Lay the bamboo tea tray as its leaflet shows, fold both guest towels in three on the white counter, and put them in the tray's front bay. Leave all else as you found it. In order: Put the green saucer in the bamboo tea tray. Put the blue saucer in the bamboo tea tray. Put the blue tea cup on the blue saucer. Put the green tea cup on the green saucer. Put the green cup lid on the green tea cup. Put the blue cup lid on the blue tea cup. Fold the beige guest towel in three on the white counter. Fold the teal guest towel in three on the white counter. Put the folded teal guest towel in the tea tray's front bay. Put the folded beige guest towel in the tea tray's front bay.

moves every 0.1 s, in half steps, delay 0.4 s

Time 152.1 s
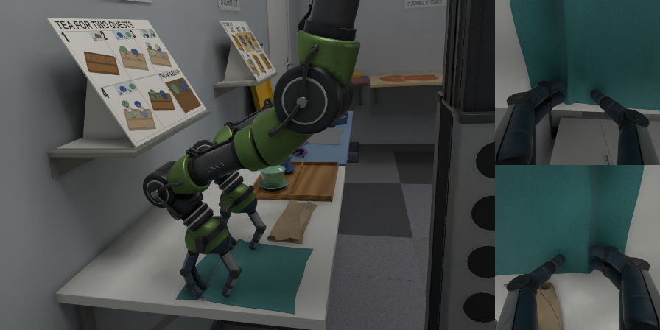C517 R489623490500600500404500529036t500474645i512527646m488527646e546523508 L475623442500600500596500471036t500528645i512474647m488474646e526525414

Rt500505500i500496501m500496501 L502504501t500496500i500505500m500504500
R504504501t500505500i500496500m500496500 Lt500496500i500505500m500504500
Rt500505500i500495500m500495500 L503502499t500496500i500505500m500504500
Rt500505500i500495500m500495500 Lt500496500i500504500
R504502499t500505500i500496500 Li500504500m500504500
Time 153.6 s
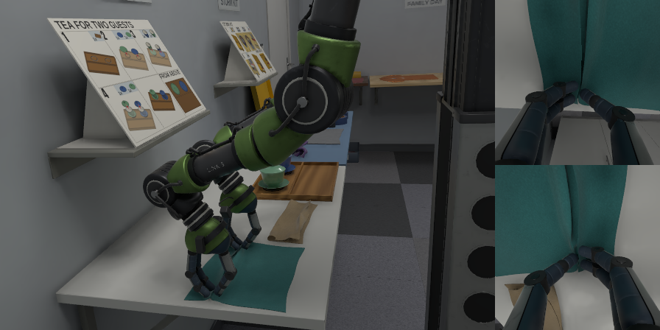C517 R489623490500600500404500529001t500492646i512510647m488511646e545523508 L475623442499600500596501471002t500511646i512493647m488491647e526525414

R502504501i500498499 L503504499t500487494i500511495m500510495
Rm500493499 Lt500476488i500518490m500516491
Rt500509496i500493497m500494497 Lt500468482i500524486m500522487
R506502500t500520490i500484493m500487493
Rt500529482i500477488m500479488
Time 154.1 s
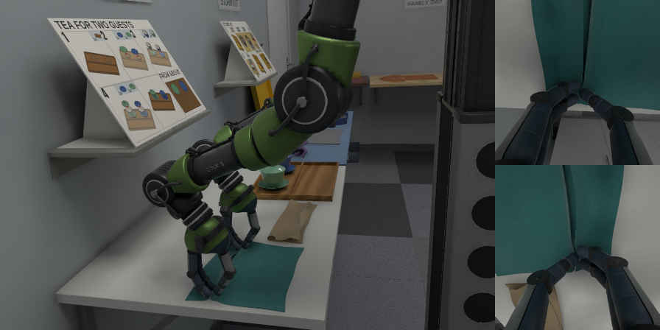C517 R489623490500600500404500529000t500492647i512507648m488507648e545523508 L475623442499600500596501471000t500511646i512496647m488497647e526525414

R504502501t500531480i500476487m500477487 L503504497
R504504501
hold
hold
hold
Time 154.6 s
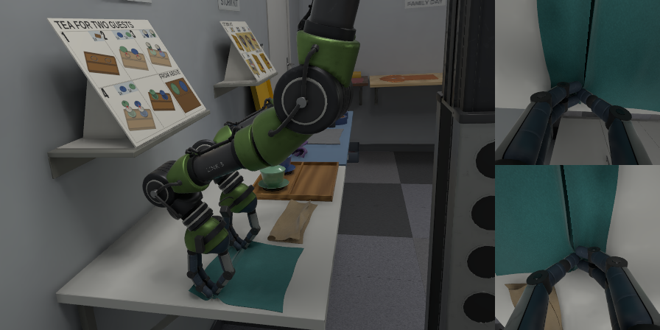C517 R489623490500600500404500529000t500495646i512506647m488505646e546523508 L475623442500600500596501471000t500507645i512497647m488497647e526525414

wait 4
R504500501501500503500 L503500497499500502500
R504496501502500505500 L505496498501500504500
R506488500505500510500 L508488496501500509500
R511480500505500515500 L510480495504500512500t500473483
R520472497505500517500 L517472493505500517500
R527468495505500517500 L524468492505500517500
R528472493504500514500 L526472492504500514500
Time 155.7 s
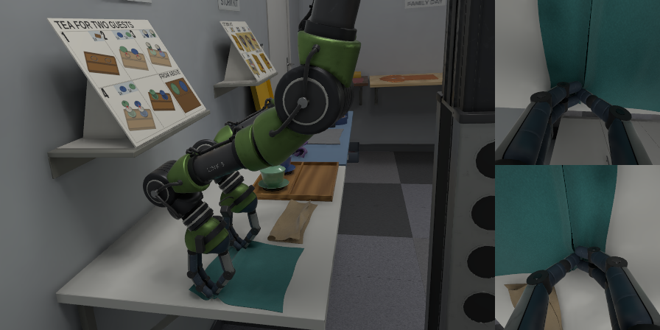C517 R489623490499600500404499529000t500495646i512505647m488505646e547524508 L475623442499600501596501471000t500507645i512497647m488497647e527525414

R523480495503500510500 L522480493
hold
L505496498501500503500
hold
hold
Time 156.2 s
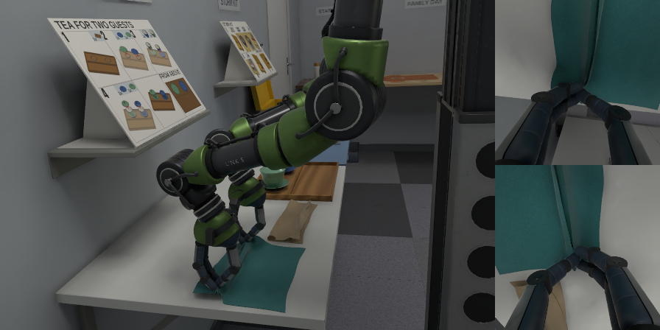C517 R493618489488599504405487529000t500495645i512505647m488505646e561527510 L479618441488599504595512472000t500506644i512499646m488497647e540527408

hold
L503498497
hold
hold
R502500501
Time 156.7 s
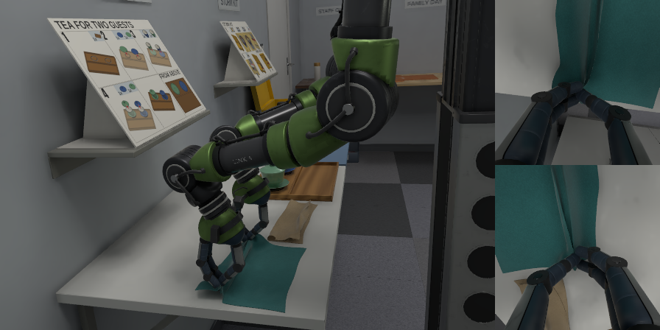C517 R493617489487599504405486529000t500495645i512505647m488505646e562527510 L479617441487599504595514472000t500506644i512499646m488497647e541527407

hold
R504498499502500501500 L504498499499500502500
R510494497501500503500 L510494497501500504500
R521490495504500508500 L519490494502500507500
R532486492504500512500 L531486490502500511500
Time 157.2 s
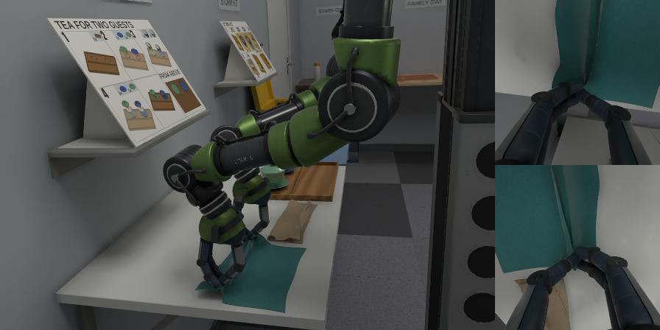C517 R494617488487599504405486529000t500495645i512505647m488505646e562527510 L480617441487599504595514472000t500506644i512499646m488497647e542527407

R545484488506500519500 L543484486504500518500
R557486484508500524500 L555486483506500525500
R566490481508500531500 L564490480508500531500
R572496477511500536500 L573496479511500536500
R576506478511500540500m500479488 L576506478511500540500
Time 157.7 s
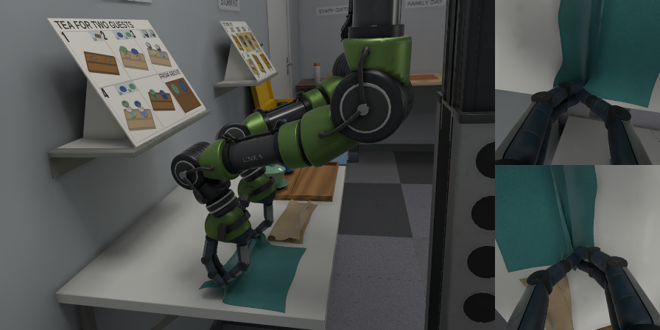C517 R497615487482598506406481528000t500495645i512505647m488505646e567527511 L483615440483598505594518472000t500506644i512499646m488497647e546527405

R574516477513500541500 L574514477512500543500
R569522480511498540500 L567522479513500541500
R561526483510498538500 L560526481512502538500
R551528486508498532500 L550526484509502533500
R540526489505500527500 L541526487510502527500
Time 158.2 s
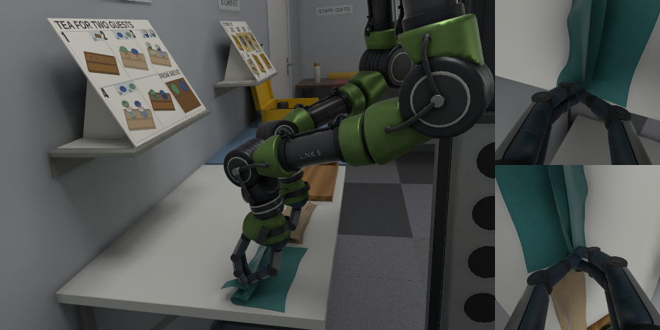C517 R510614483460591513413458526000t500496645i512505647m488505646e585526520 L496615436460591511587541474000t500506644i512499646m488497647e566524392

R529522491503500520500 L531522490508500520500
R521516495502500513500 L522516493506500513500
R514510496t500525484i500479489m500482490 L515508495504500508500t500477486i500518489m500519489
R511502498t500511492i500491494m500493495 L510500497t500489493i500505495m500507494
R509496499t500496499i500503499m500504500 L507496498t500503500i500492500m500495499
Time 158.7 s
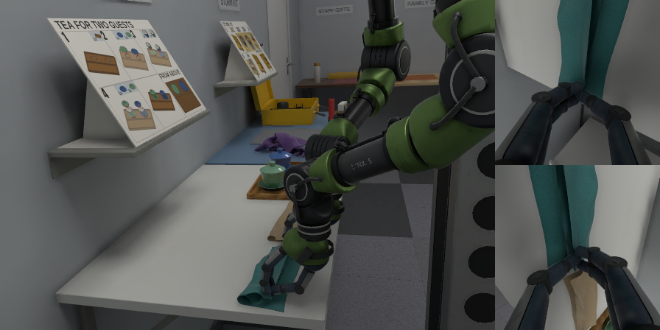C517 R521619480440577519426437522000t500496645i512505647m488505646e588524532 L506619433439578517574563477000t500506644i512499646m488497647e572517374

R507494498t500486500i500512500m500513501 L507494498t500513501i500484501m500486500
R509494499t500484501i500514501m500514501 L510494497t500515502i500483501m500485501
R514494496 L514494496499500497500i500487501m500488501
R524492493498500493500t500494500i500505500m500505500 L524492493498500493500t500504500i500495500m500495500
R534486489496500488500t500499500m500501500 L535488491496500488500m500499500
